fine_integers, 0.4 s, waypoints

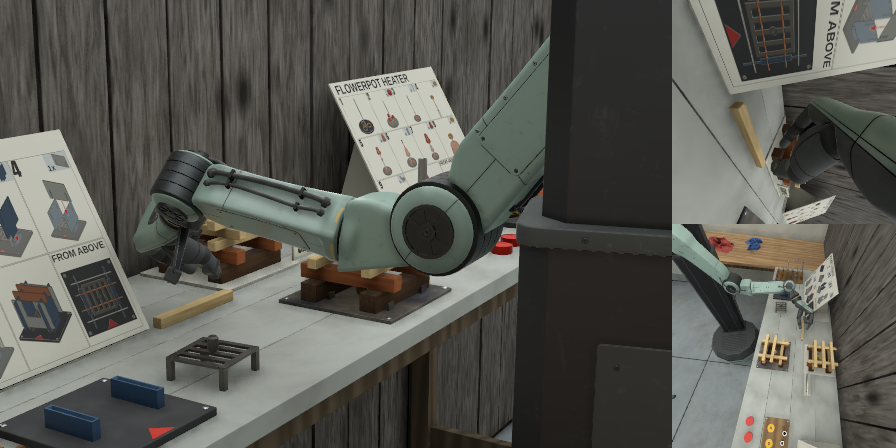R 400 647 66, 74 -21 -63, 28 96 1, 12, tips 19 34 149, 20 78 150, 8 52 90, -13 48 80. Base. Camera -994 29 488, 93 28 -23, 29 -96 0
40013,64743,6551,3253,22376,-1454,1194,1941,3423,14909,2048,7843,15046,803,5211,8963,-1329,4816,7972,0,0,0

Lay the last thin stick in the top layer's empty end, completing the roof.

39947,64762,1681,3211,22336,-1549,1231,1928,3433,14909,2038,7825,15041,793,5219,8982,-1326,4816,7983,12,-1,-5
